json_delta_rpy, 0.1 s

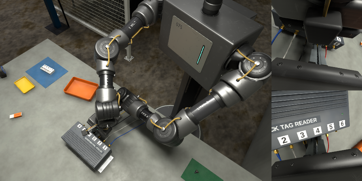R 614 -48 898, 28 -28 -92, 26 -90 36, 8. L 586 -57 898, 87 12 -48, 27 -93 26, 2. Base. Camera 668 384 1786, -34 -48 -81, -82 57 0

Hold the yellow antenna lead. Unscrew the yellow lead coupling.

{"right": {"position": {"x": 0.3, "y": -1.0, "z": -0.7}, "rotation": {"roll": 4.4, "pitch": 1.2, "yaw": 0.1}, "grip": 0.21}, "left": {"grip": 0.00}}
